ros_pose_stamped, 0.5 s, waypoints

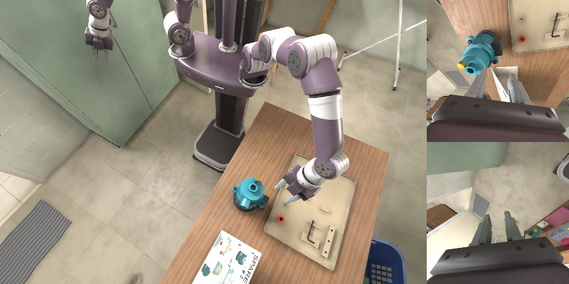R 327 -429 420, 31 -29 -91, -54 73 -42, 30. L 446 497 310, 24 -17 -96, 38 92 -7, 46. Base. Camera 684 369 1004, -37 -25 -89, -50 87 -3
right_pose: {position: {x: 0.3266, y: -0.4288, z: 0.4200}, orientation: {x: -0.315, y: 0.924, z: -0.192, w: 0.104}}
right_gripper: {position: 0.0302}
left_pose: {position: {x: 0.4457, y: 0.4968, z: 0.3104}, orientation: {x: 0.189, y: 0.971, z: -0.061, w: 0.136}}
left_gripper: {position: 0.0463}
base: {forward: 0.0000, left: 0.0000, turn_left: 0.000}

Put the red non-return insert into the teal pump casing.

right_pose: {position: {x: 0.3266, y: -0.4287, z: 0.4200}, orientation: {x: -0.315, y: 0.924, z: -0.192, w: 0.104}}
left_pose: {position: {x: 0.4498, y: 0.5228, z: 0.2981}, orientation: {x: -0.119, y: 0.972, z: -0.114, w: 0.166}}
base: {forward: -0.0001, left: 0.0000, turn_left: 0.000}
